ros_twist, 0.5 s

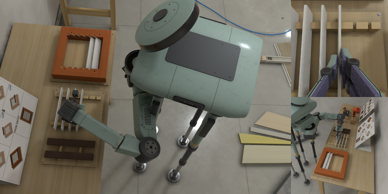R 446 214 48, 11 -41 -91, -97 -26 0, 5. Base. Camera 46 741 1451, 8 -44 -89, -95 -31 7

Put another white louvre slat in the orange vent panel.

twist: {linear: {x: 0.001, y: -0.001, z: 0.034}, angular: {x: -0.02, y: 0.02, z: 0.00}}
gripper: {position: 0.000}
cmd_vel: {linear: {x: 0.000, y: 0.000}, angular: {z: 0.000}}
